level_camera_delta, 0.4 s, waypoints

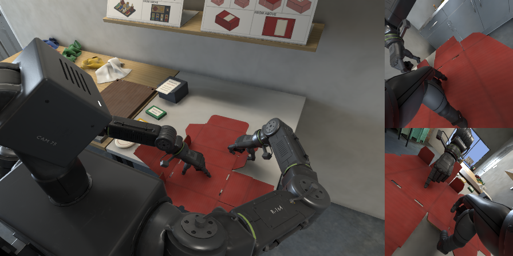R 123 770 640, -9 100 5, -90 -10 43, 29, tips 13 10 91, 13 67 92, 5 37 63, -8 34 56, -18 33 50. L -46 807 596, 1 100 0, -98 1 19, 63, tips 13 13 102, 12 -88 104, 5 -36 62, -8 -34 56, -18 -33 50. Base. Camera 817, -5 69 73, 100 8 0

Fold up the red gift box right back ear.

R451488525500500501496t499504499i500500500m500500500r500500500l500500500 L498513501499500500485t500491503i502497499m499500500r500500500l500500500 B500500500
